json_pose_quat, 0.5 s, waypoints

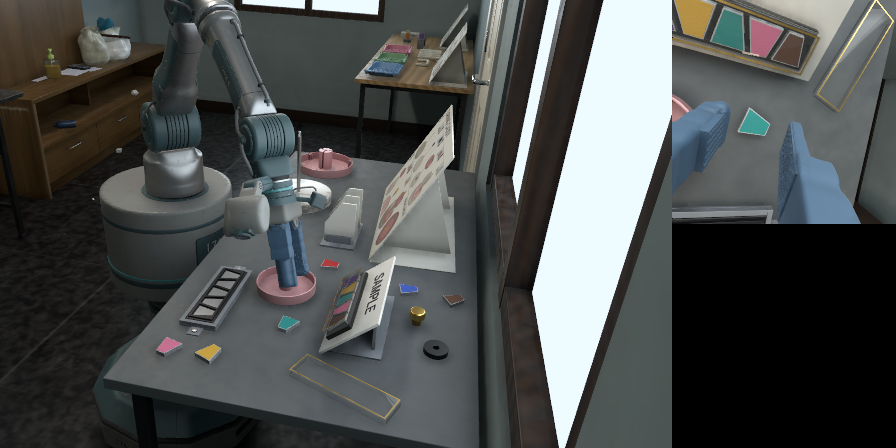R 596 -328 107, 32 -19 -93, 20 -95 26, 46. Base. Camera 1051 -1055 648, -40 80 -45, 88 48 5
{"arm": {"position": [0.596, -0.328, 0.107], "rotation": [0.114, 0.975, 0.117, 0.148], "gripper": 0.046}, "base": [0.000, 0.000, 0.000]}

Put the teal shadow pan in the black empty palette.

{"arm": {"position": [0.597, -0.339, 0.060], "rotation": [0.085, 0.990, 0.008, 0.113], "gripper": 0.047}, "base": [0.000, -0.001, 0.000]}
